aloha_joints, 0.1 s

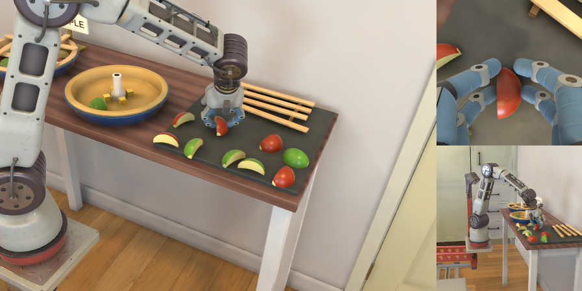R joints 49 12 108 31 57 -7, 733 -306 49, 40 20 -90, 52 -85 4, 13, tips 19 -16 146, 18 13 145, -18 21 147, -18 -21 147. Torso joints 199. Base. Camera -177 -669 683, 75 30 -60, 42 -91 7
[0.848, 0.209, 1.879, 0.534, 0.995, -0.116, 0.10, 0.019, -0.016, 0.146, 0.018, 0.013, 0.145, -0.018, 0.021, 0.147, -0.018, -0.021, 0.147, 0.199, 0.000, 0.000, 0.000]

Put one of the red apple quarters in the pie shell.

[0.848, 0.190, 1.842, 0.517, 1.045, -0.084, 0.10, 0.019, -0.016, 0.146, 0.018, 0.013, 0.145, -0.018, 0.013, 0.145, -0.018, -0.013, 0.145, 0.199, 0.000, 0.000, 0.000]
